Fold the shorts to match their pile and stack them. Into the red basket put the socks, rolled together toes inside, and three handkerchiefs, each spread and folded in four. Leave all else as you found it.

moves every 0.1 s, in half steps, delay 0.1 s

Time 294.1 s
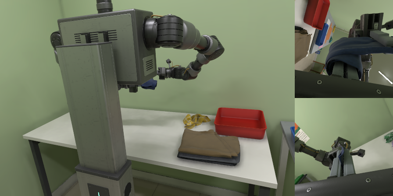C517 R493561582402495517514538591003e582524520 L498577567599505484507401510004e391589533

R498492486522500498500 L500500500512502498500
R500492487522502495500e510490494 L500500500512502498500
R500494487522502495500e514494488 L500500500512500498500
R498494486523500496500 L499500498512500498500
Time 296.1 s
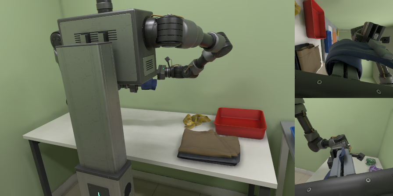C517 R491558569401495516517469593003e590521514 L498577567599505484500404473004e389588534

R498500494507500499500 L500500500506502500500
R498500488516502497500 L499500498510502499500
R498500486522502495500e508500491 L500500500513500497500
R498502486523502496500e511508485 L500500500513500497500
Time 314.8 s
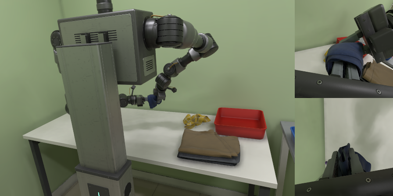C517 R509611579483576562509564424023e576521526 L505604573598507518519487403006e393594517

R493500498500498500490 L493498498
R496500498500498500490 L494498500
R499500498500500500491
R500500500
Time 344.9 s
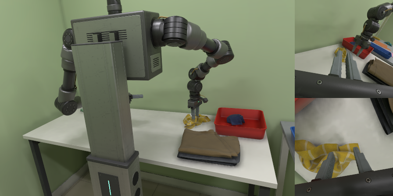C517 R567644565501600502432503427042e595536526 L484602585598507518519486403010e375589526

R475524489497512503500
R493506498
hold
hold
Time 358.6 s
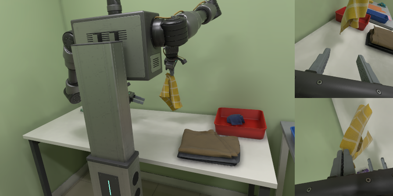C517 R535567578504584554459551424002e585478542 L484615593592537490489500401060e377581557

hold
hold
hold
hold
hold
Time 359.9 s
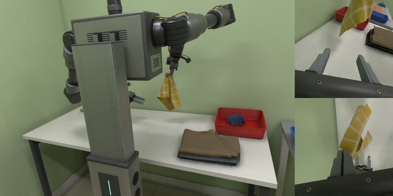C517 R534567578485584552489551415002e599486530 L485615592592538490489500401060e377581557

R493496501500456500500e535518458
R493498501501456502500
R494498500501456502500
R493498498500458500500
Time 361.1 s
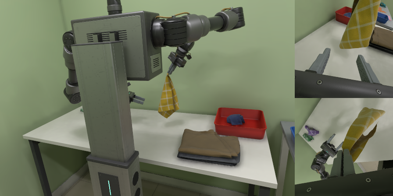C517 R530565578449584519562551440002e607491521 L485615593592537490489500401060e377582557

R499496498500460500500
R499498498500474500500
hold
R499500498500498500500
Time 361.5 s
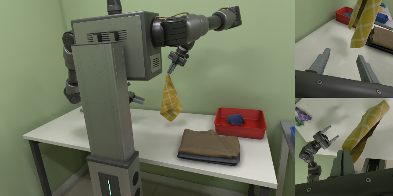C517 R530565577446584509572551453002e605490523 L484615593592537490489500401060e377582557

hold
hold
hold
hold
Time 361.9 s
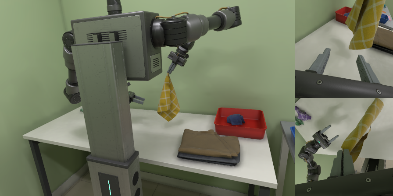C517 R530564577446584509572551453002e605490524 L484615592592537490489500401060e377582557

hold
hold
hold
hold
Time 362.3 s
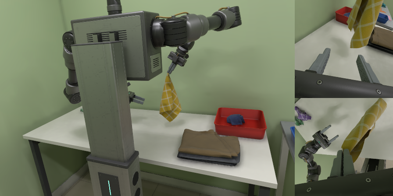C517 R529564577446584509572551453002e605490524 L484615593592537490489500401060e377582557

hold
hold
hold
hold
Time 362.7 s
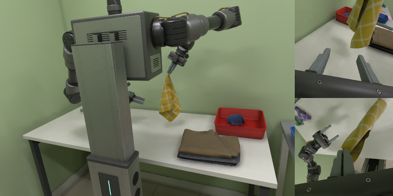C517 R530565577446584509572551453002e605490524 L484615593592537490489500401060e377582557

hold
hold
hold
hold
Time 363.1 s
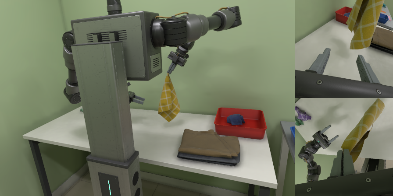C517 R530564577446584509572551453002e605490524 L484615593592537490489500401060e377582557

hold
hold
hold
hold
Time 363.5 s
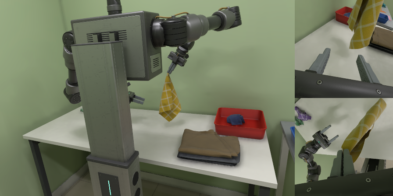C517 R530564577446584509572551453002e605490524 L484615593592537490489500401060e377582557

hold
hold
hold
hold
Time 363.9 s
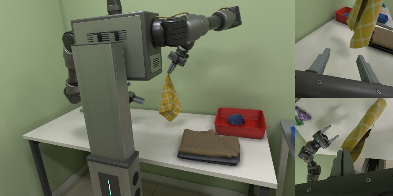C517 R530564577446584509572551453002e605490524 L484615593592537490489500401060e377582557

hold
hold
hold
hold
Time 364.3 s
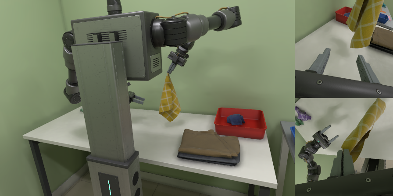C517 R530564577446584509572551453002e605490524 L484615593592537490489500401060e377582557

hold
hold
hold
hold
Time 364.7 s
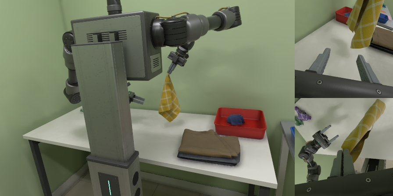C517 R530564577446584509572551453002e605490524 L484615593592537490489500401060e377582557

hold
hold
hold
hold
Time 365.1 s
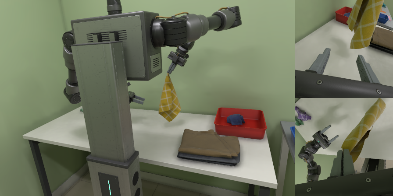C517 R530564577446584509572551453002e605490524 L484615593592537490489500401060e377582557

hold
hold
hold
hold
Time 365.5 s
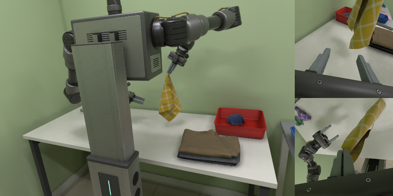C517 R530564577446584509572551453002e605490524 L484615593592537490489500401060e377582557

hold
hold
hold
hold
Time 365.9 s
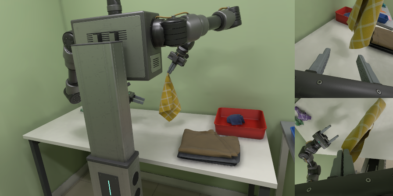C517 R530564577446584509572551453002e605490524 L484615593592537490489500401060e377582557

hold
hold
hold
hold
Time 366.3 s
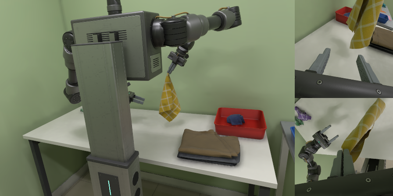C517 R530564577446584509572551453002e605490524 L484615593592537490489500401060e377582557

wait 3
L530504498498512491474
L561510495496524483500
L581512497494530477500
R504502502 L581512497492530478500
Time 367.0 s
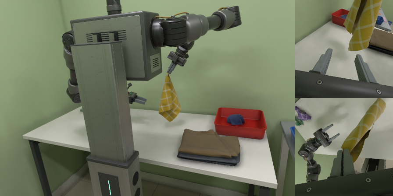C517 R529564577446584509572551453002e605490524 L490615592593532482482500402045e383582561

L578510497492530478500
L576510494493530480500
L569510486497518487500e606460555
L563510479e567482517
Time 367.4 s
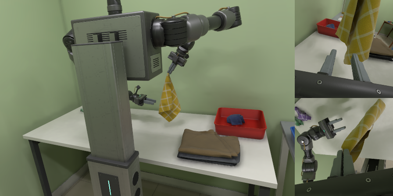C517 R530565577446584509572551453002e605490523 L507618591590514460459499409034e412574579

L540508479e529500497
L516502491501500502500e510502497
hold
hold
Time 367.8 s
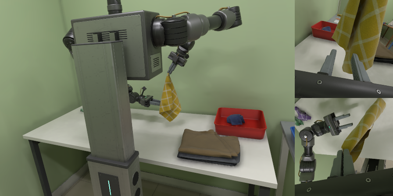C517 R530565577446584509572551453002e605490524 L514619588590514459458500409034e415573578

L498502501
hold
hold
hold
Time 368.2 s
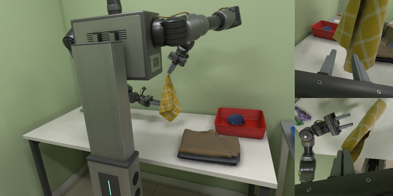C517 R530565577446584509572551453002e605490524 L514619588590514459458500409034e415574578

hold
hold
hold
hold
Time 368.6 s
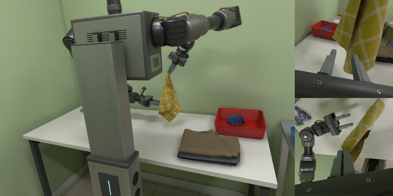C517 R530565577446584509572551453002e605490524 L514619588590514459458500409034e415574578

hold
hold
hold
hold
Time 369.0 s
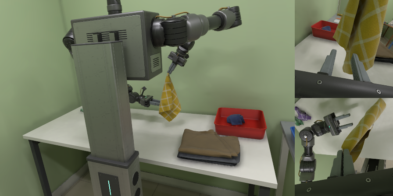C517 R530565577446584509572551453002e605490524 L514619588590514459458500409034e415574578

hold
hold
hold
hold
hold
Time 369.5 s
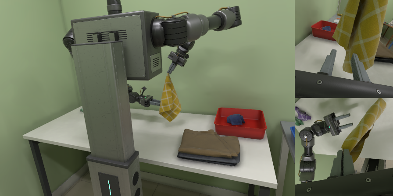C517 R530565577446584509572551453002e605490524 L514619588590514459458500409034e415574578

hold
hold
hold
hold
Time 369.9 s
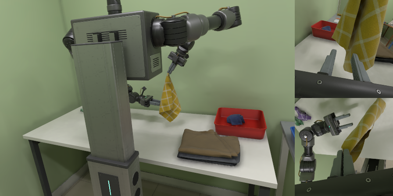C517 R530565577446584509572551453002e605490524 L514619588590514459458500409034e415574578

hold
hold
L513500497
L528500492
L538500489
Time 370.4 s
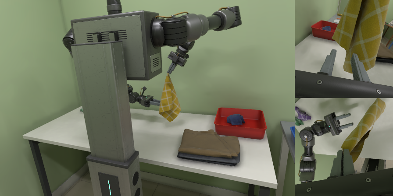C517 R530565577446584509572551453002e605490524 L516619588590514459458500409034e416574578

L541502489
L545504485
L550506479
L552508475
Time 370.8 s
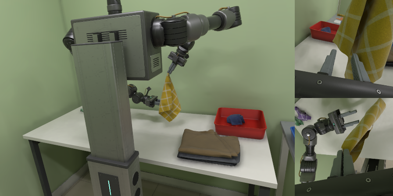C517 R530565577446584509572551453002e605490524 L525620585590514459458500409034e425573577

L549508477
L533504483
hold
hold
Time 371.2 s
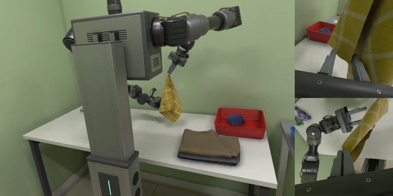C517 R530565577446584509572551453002e605490524 L532621581590514459458500409034e432572576

L498500501
hold
hold
hold
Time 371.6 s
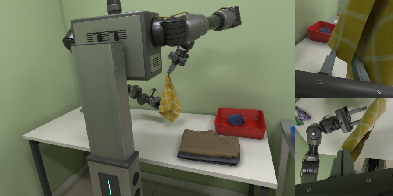C517 R530565577446584509572551453002e605490524 L532621582590514459458500409034e432572576

hold
hold
hold
hold
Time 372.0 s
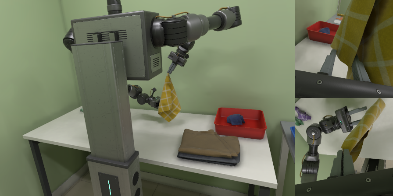C517 R530565577446584509572551453002e605490524 L532621582590514459458500409034e432572576

hold
hold
hold
hold
hold
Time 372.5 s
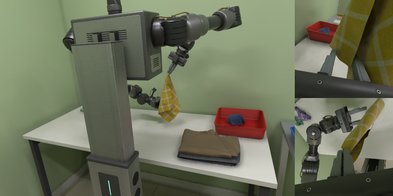C517 R530565577446584509572551453002e605490524 L532621582590514459458500409034e432572576

hold
hold
L500500494500500500466
L504500489
L501502486
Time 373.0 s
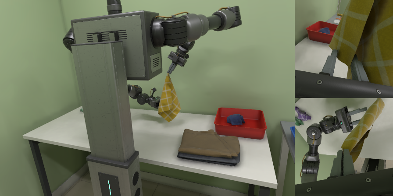C517 R530565577446584509572551453002e605490524 L533621581590514459458500409016e431573575

L500500487
L498500488
L497500490
hold
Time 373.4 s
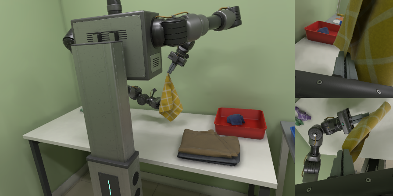C517 R530565577446584509572551453002e605490524 L532621578590514459458500409002e429575573

hold
hold
hold
hold
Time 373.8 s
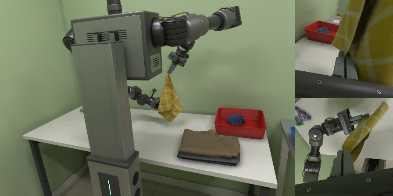C517 R530565577446584509572551453002e605490524 L532621578590514459458500409002e429575573

hold
hold
hold
hold
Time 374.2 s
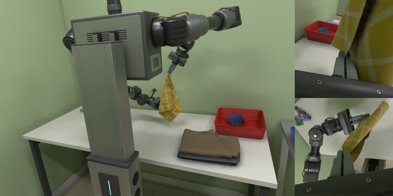C517 R530565577446584509572551453002e605490524 L532621578590514459458500409002e429575573

hold
hold
hold
hold
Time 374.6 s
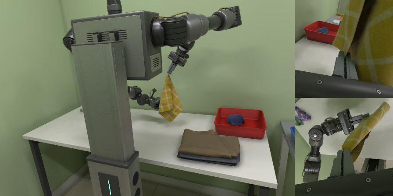C517 R530565577446584509572551453002e605490524 L532621578590514459458500409002e429575573

hold
hold
hold
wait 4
R506494500500500497500 L475486511505500512500
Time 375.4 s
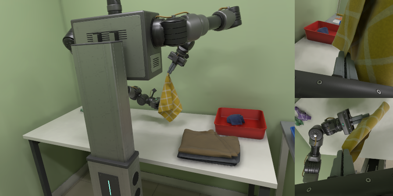C517 R530565577446584509572551453002e605490524 L532621578590514459458500409002e429575573

R511486501502498493500 L448472522510500521500
R513482500504498492500 L426462530515500527500
R508482501504498492500 L426460530513500528500
R510486499502500493500 L430460532513500528500
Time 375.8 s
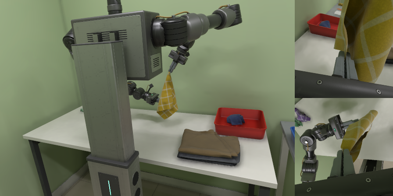C517 R532562578450586510575549455002e605487523 L520615583586532461459500409002e413577575

R513492500501498492500 L438458531513500528500
R513496500502498493500 L440458532513502528500
R510498499502498493500 L439458533513502528500
R504504499502498493500 L438456531513502528500
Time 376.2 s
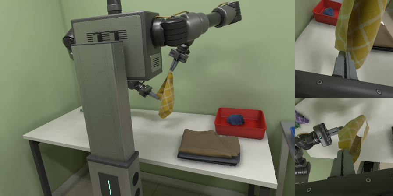C517 R534561578454588511577546456002e605484523 L508607589578552465459500409002e402571581

R501510502502498490500 L441454529513500528500e470448551
R501514502502498490500 L444452529512500529500e471432561
R501516502502500493500 L446454529512500529500e472416566
R500522503502500493500 L449452527512502529500e477406566
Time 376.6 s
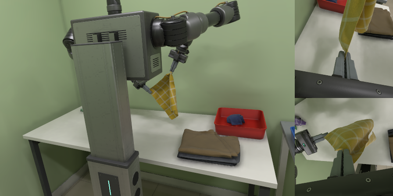C517 R534562578459590511580542458002e603484524 L498599595568567470459500409002e397563589

R494526505502498493500 L454452526513502528500e485402563
R492530506504498492500 L454452523513502528500e492400559
R491530508504498492500 L454450523512500529500e498394554
R486532509504498492500 L458450522512500529500e510398546
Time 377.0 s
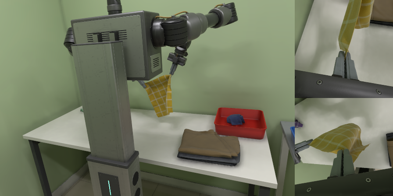C517 R534568579463592513583539459002e601485528 L488590600554581476459501409002e393544601

R482536513502498493500 L463450521512500529500e519404539
R481540511502500493500 L466452518513502528500e527408532
R481536511502500493500 L470454517513502528500e527410527
R488522507 L481470511508500519500e521440516
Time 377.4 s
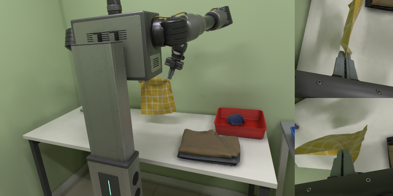C517 R530575581468594514585535460002e597488533 L481580604537592484458500409002e396525609

L491486505
R500500500502500499500
hold
hold
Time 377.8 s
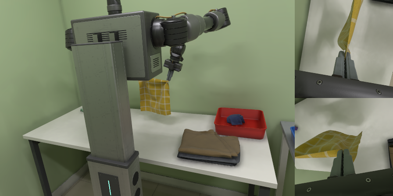C517 R529577582469594514585534461002e595490535 L479577605531594486459500409002e399517611

hold
hold
hold
hold
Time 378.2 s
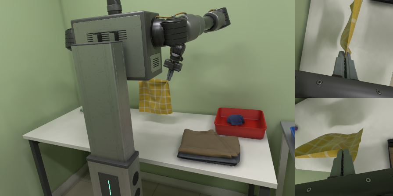C517 R529577582469594514585534461002e595490535 L479577605531594486459500409002e399517611

hold
hold
hold
hold
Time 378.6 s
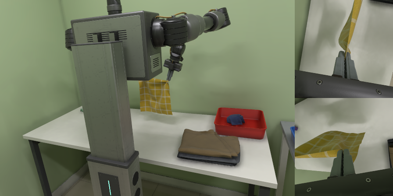C517 R529577582469594514585534461002e595490535 L479577605531594486459500409002e399517611

hold
hold
hold
hold
